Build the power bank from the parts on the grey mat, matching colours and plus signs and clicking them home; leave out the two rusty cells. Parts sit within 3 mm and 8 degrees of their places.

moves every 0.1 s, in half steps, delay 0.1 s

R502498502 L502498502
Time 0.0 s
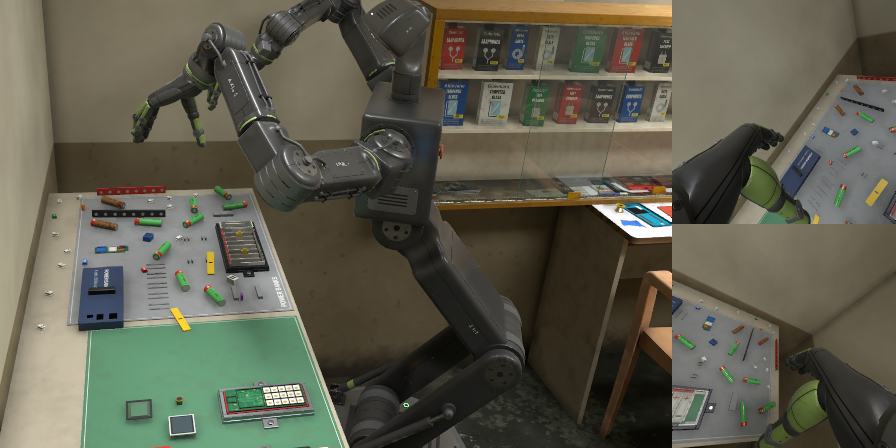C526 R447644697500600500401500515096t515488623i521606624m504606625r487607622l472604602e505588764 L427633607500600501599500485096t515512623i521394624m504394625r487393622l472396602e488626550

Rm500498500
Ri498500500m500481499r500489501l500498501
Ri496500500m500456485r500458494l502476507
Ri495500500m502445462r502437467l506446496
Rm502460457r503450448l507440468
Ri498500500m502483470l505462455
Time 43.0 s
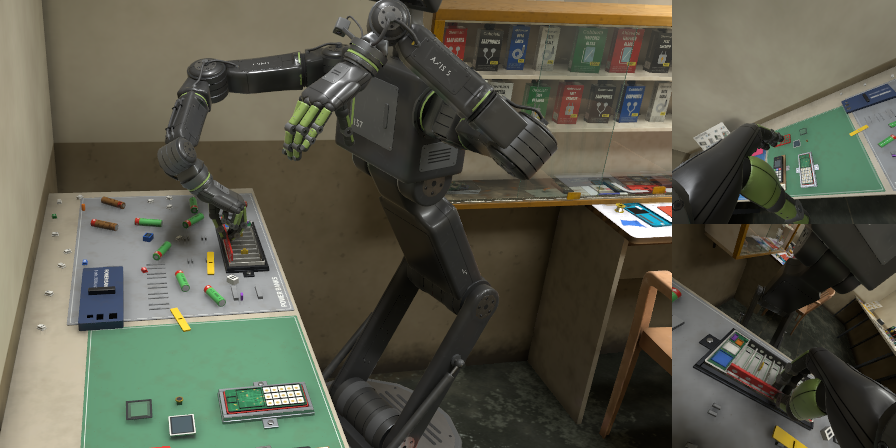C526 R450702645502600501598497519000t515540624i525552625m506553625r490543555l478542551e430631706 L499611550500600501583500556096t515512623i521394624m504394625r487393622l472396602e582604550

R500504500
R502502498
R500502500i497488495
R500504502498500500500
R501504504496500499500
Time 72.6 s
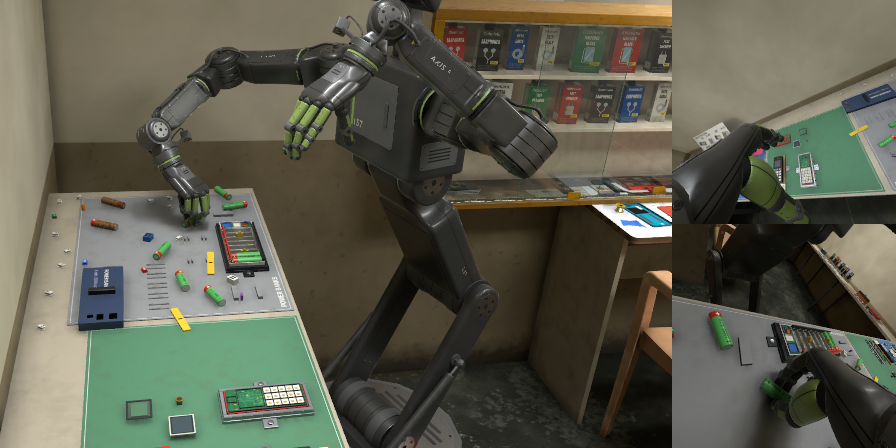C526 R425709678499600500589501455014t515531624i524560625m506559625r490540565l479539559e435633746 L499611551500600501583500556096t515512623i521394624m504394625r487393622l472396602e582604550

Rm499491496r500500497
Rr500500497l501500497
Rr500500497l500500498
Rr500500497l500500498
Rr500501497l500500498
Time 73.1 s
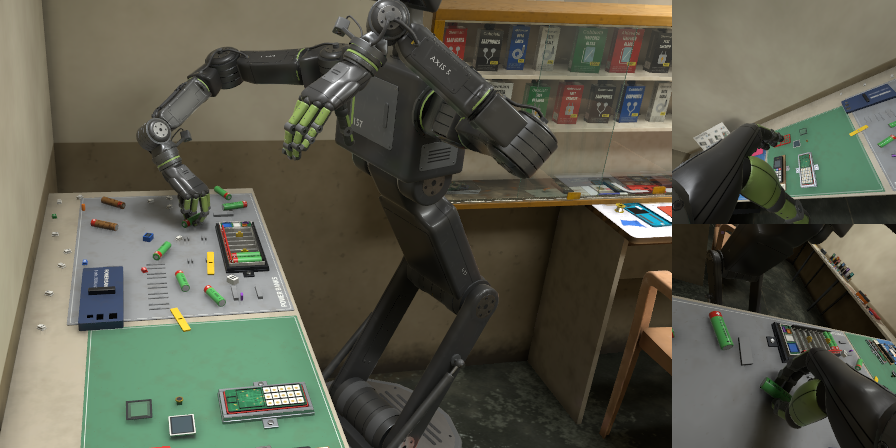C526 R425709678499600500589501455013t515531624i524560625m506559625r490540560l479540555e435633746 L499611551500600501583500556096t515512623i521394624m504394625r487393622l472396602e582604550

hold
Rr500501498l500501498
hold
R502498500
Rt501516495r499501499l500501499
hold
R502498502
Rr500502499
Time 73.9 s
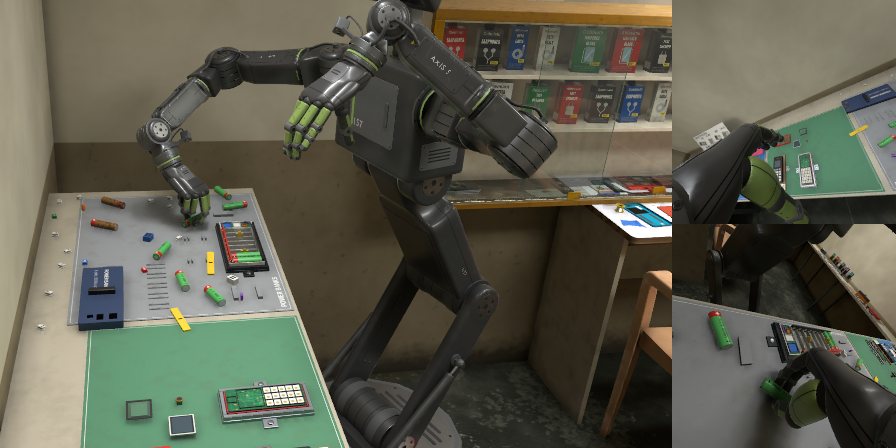C526 R425709678499600500589501455013t515531624i524560625m506559625r490542556l478541551e435633746 L499611551500600501583500556096t515512623i521394624m504394625r487393622l472396602e582604550

R502484502
R502464502
R514444489500506500500
R528432471500518500500
R550448446500534500500
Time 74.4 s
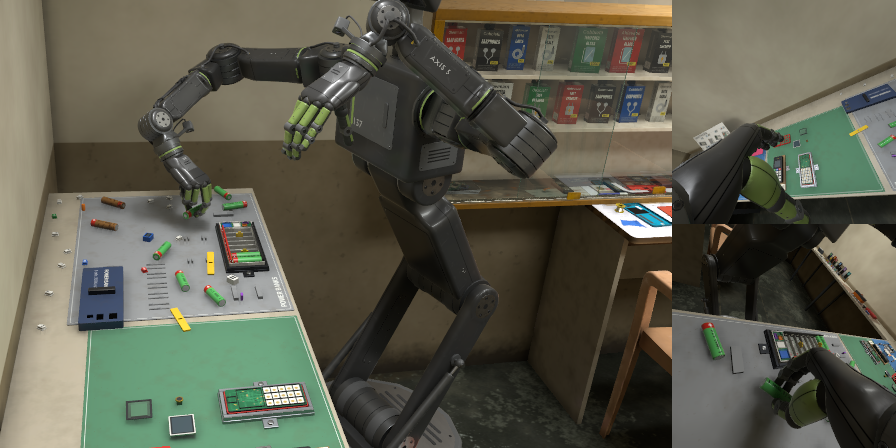C526 R427701676499600500588501452013t515531624i524560625m506559625r490543556l478541551e436630748 L499611551500600501583500556096t515512623i521394624m504394625r487393622l472396602e582604550

R571478423500548500500e497492495
R581496411500554500500e493496485
R582500408498556502500e487494470
R579500413498554500500
R573498423498548500500
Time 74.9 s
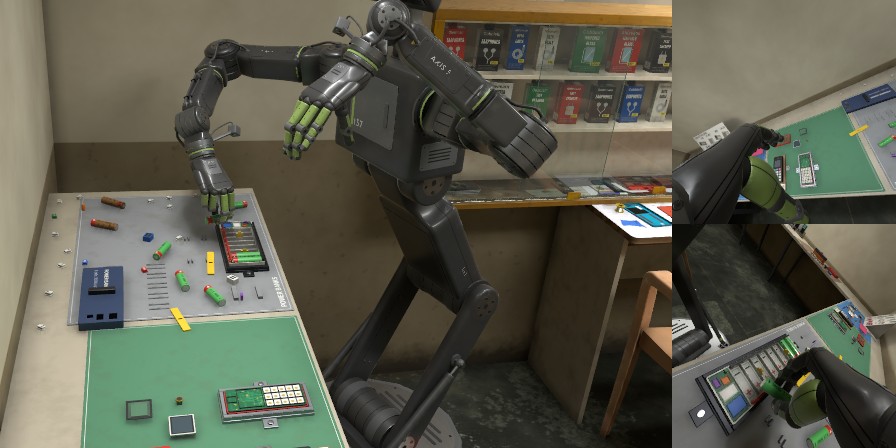C526 R446697655498600502557502418013t515531624i524560625m506559625r490543556l478541551e434628746 L499611551500600501583500556096t515512623i521394624m504394625r487393622l472396602e582604550

R567500432498544500500
R557506442496538501500e490526453
R543514454496530499500e496540456
R525518474498518498500
R508516492
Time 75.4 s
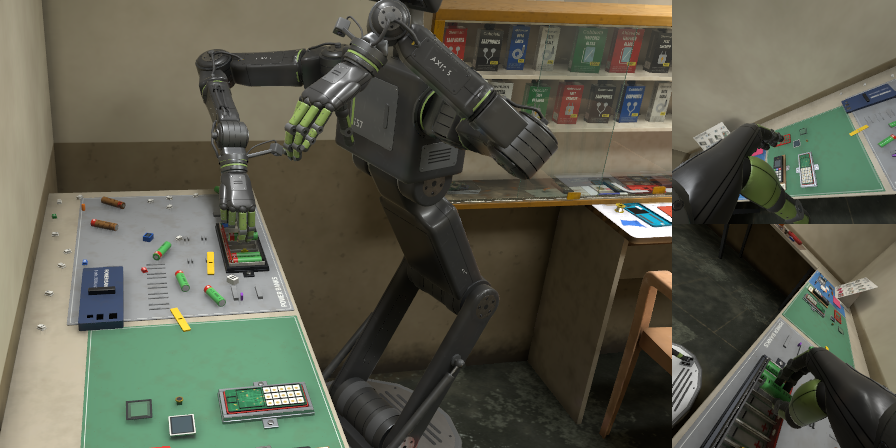C526 R461699639499600500527500404013t515531624i524560625m506559625r490543556l478541551e431631733 L499611550500600501583500556096t515512623i521394624m504394625r487393622l472396602e582604550

R500512502500502500500
hold
hold
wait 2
R500502502500496500500
R500508500498494500500
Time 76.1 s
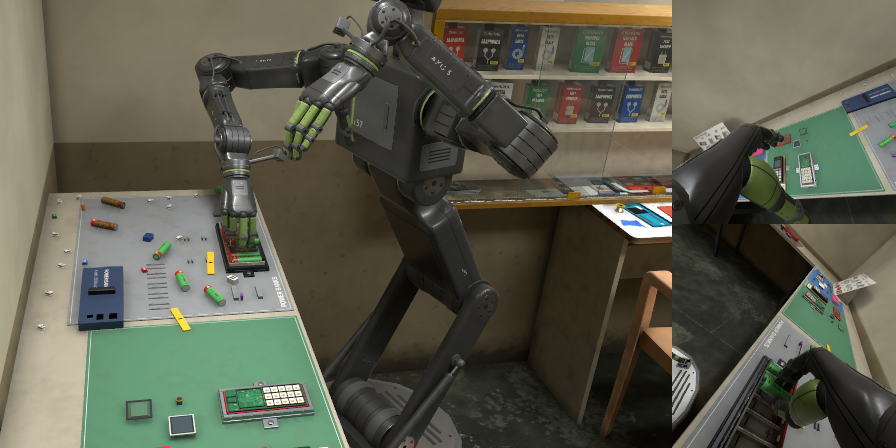C526 R461701638499600500525501403013t515531624i524560625m506559625r490543556l478541551e431634731 L499611551500600501583500556096t515512623i521394624m504394625r487393622l472396602e582604550

R500512500498494500500
R500512502
hold
Rt501517495m500493498
R501506504
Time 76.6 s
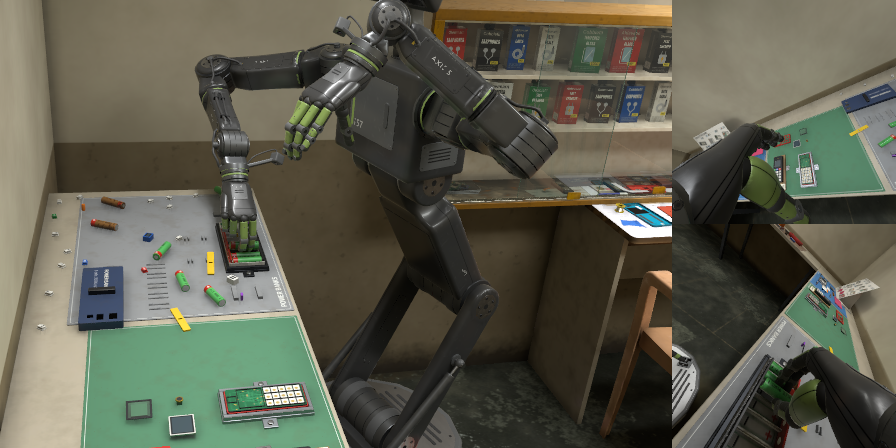C526 R461703638499600499529500404013t515531624i524559625m506558625r490543556l478541551e431634731 L499611551499600501583500556096t515512623i521394624m504394625r487393622l472396602e582604550

Rt500513496i499494498m500495498
Rt500505499i500498500m500498500
R501508506t500499500i500501500m500501500
Rt500497500i500504500m500504500
hold
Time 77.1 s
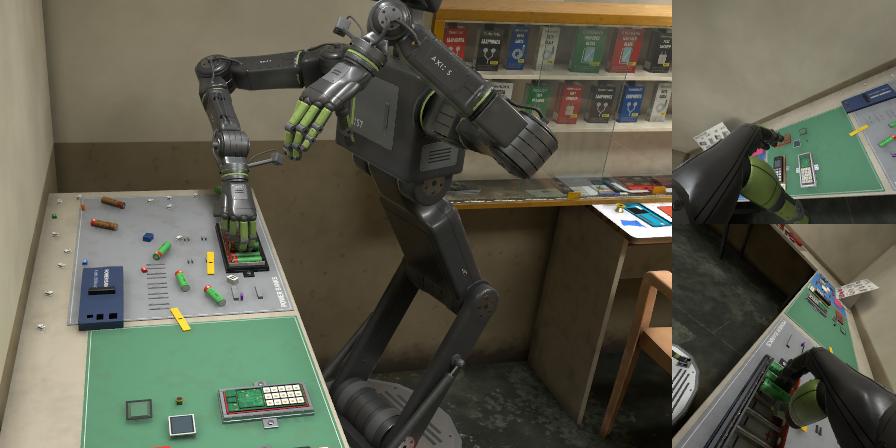C526 R461703638499600499529499404015t515529625i524560625m506558624r490543556l478541551e431635731 L499611550500600501583500556096t515512623i521394624m504394625r487393622l472396602e582604550

hold
Rt500501500
Ri500503501m500504502
R503504503
R503496503i500504501m500505503
R501486504504502501500
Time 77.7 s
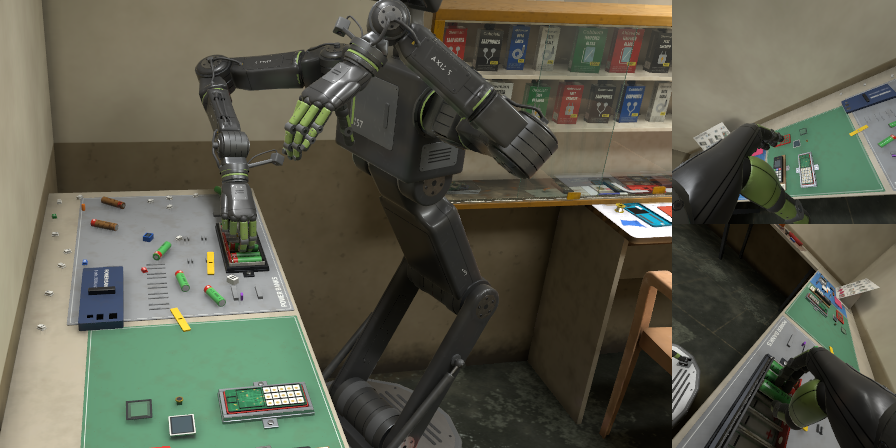C526 R461704638499600499529500404018t515528625i524562625m506560623r490543556l478541551e431635731 L499611551500600501583500556096t515512623i521394624m504394625r487393622l472396602e582604550

R499480506517504504500
R500480510532504507500m500502500r500499502l500499503
R501484512539504510500r500498506
R498490511539504510500r500498504l501497504
R500502508524504507500r500497504l501499504
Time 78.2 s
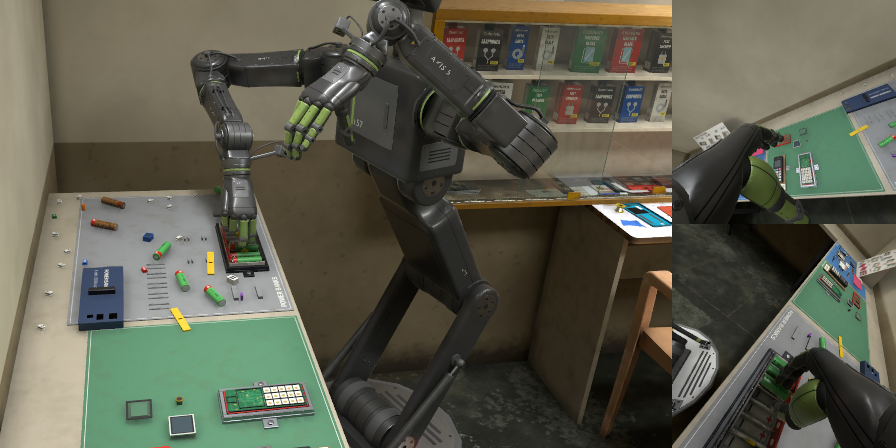C526 R460700641494597523525524406022t515528625i524565625m506565626r490542560l478540554e429630723 L499611550500600501583500556096t515512623i521394624m504394625r487393622l472396602e582604550

R501512506r500498504l501499504
R499518506l500501503
R498522509l500500502
R498526511502500500500r500501501
R496526511r500501501
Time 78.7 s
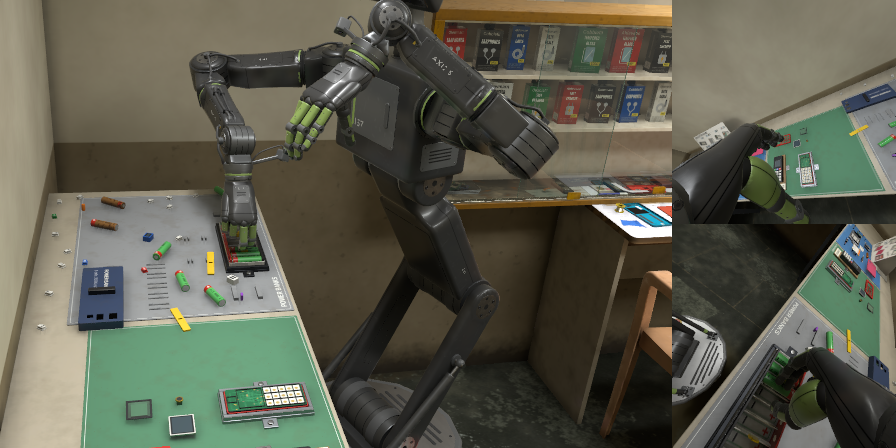C526 R460702641492595529523530407020t515528625i524564625m506564625r490539564l478539559e429630717 L499611551499600501583500556096t515512623i521394624m504394625r487393622l472396602e582604550

R497524513r500501501
Ri500504502
Ri500505502m501504502r500500501
Ri500506503m501505502
R497516515i500507503m501506502
R497498515i500508503e498488500
R499478515t500497500i500511502m501509502
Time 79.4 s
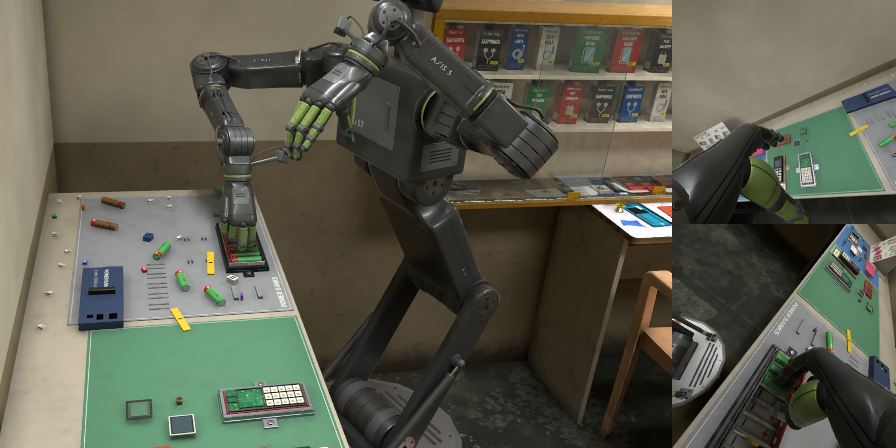C526 R460702641493596528523529407019t515528625i524562625m506563625r490540566l478539559e429630718 L499611550499600501583500556096t515512623i521394624m504394625r487393622l472396602e582604550

R500460508i500509501m501507501
R500450502i500502499m500501500
R502466502i500497499m499498499
R503486503i500496499m499497499
hold
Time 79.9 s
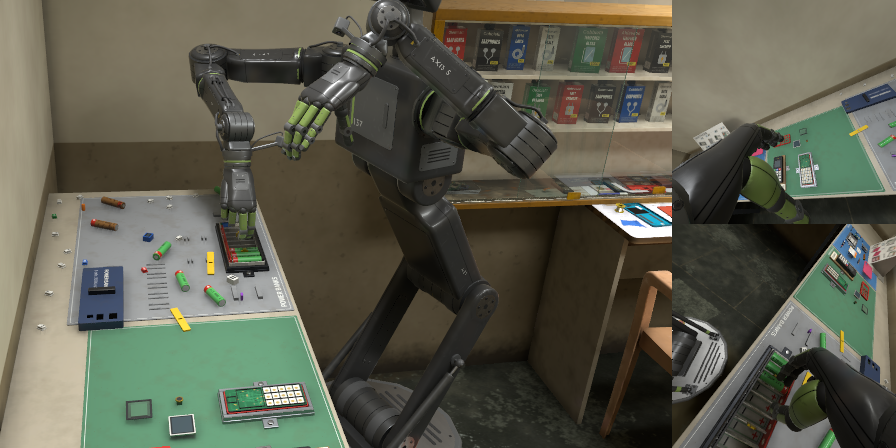C526 R460694642492595530523531408030t515526625i524571626m507570626r490540566l478539559e429625719 L499611551500600501583500556096t515512623i521394624m504394625r487393622l472396602e582604550

hold
hold
hold
R500500502
hold
hold
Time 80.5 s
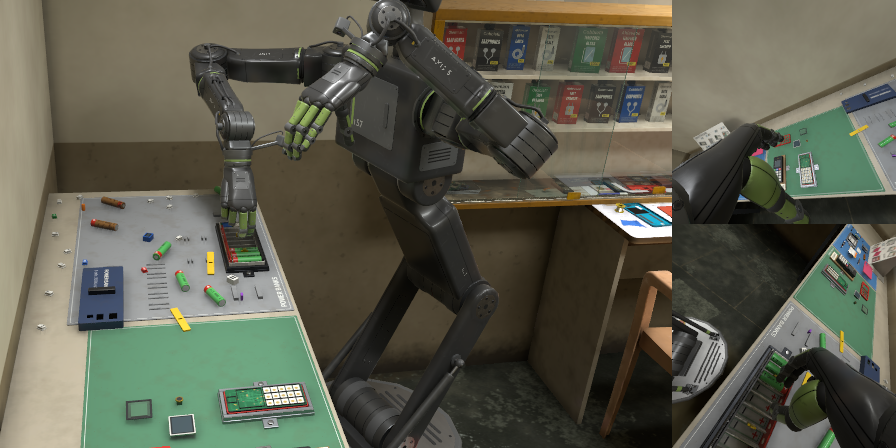C526 R460694642492595530523531408028t515525625i524569626m506569626r490540566l478539559e429625719 L499611550500600501583500556096t515512623i521394624m504394625r487393622l472396602e582604550

hold
B500502498
B501508492
B502518483
B503527474
B505536467
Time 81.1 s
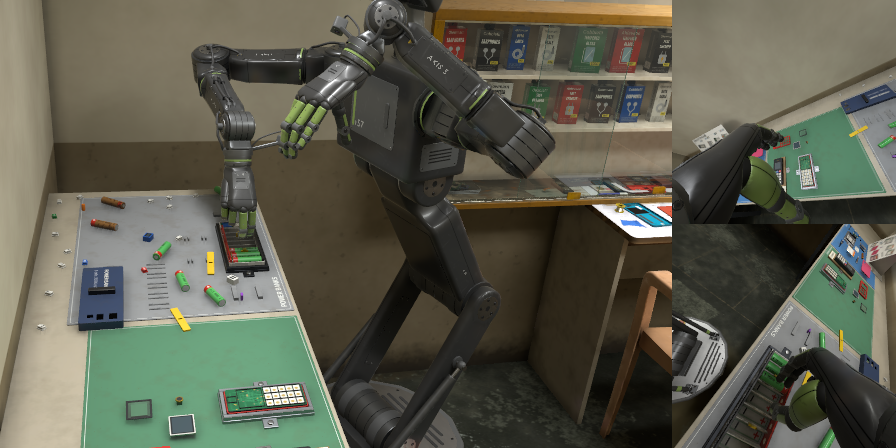C526 R460694642493595530521531407028t515525625i524569626m506569626r490540566l478539559e431625719 L497611550500600500584500554096t515512623i521394624m504394625r487393622l472396602e581604546

B506543460
B506549454
B507554449
B508557447
B509558445
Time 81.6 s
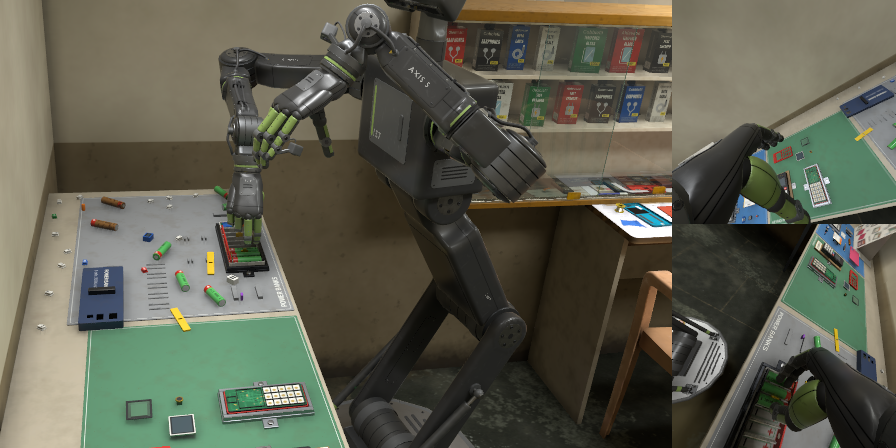C526 R466694634498595531506531405028t515525625i524569626m506569626r490540566l478539559e450625714 L488611536500600501592500540096t515512623i521394624m504394625r487393622l472396602e570604520

B509558444
B509557445
B508555448
B507551452
B506546457
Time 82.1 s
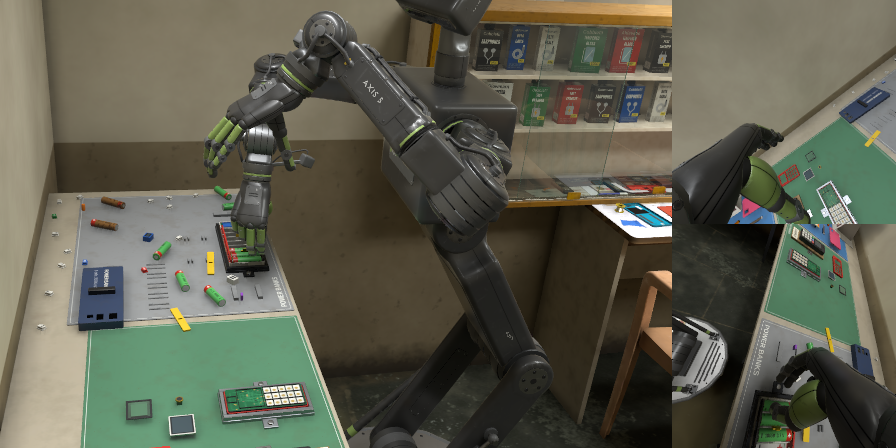C526 R471694622504595531487531406028t515525625i524569626m506569626r490540566l478539559e471625705 L472611522500600501598500521096t515512623i521394624m504394625r487393622l472396602e549604490

B505539463
B504531471
B502522479
B501513487
hold
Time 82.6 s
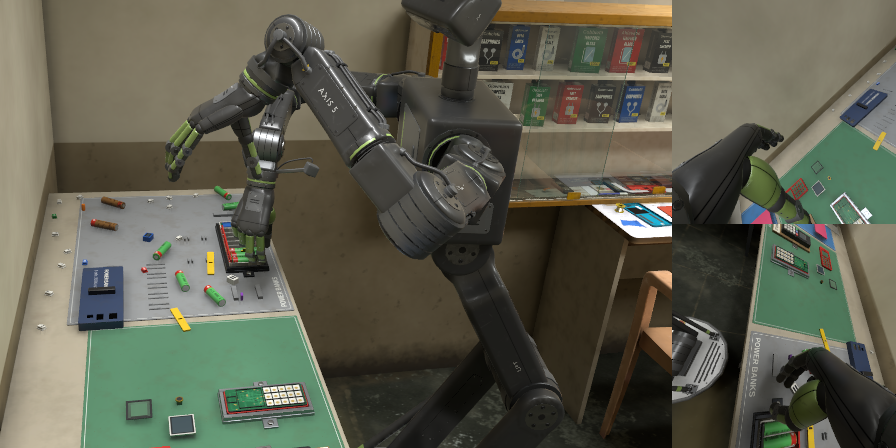C526 R473694614508595530475531408028t515525625i524569626m506569626r490540566l478539559e484625697 L462611514500600501600500508096t515512623i521394624m504394625r487393622l472396602e533604473

hold
hold
hold
hold
hold
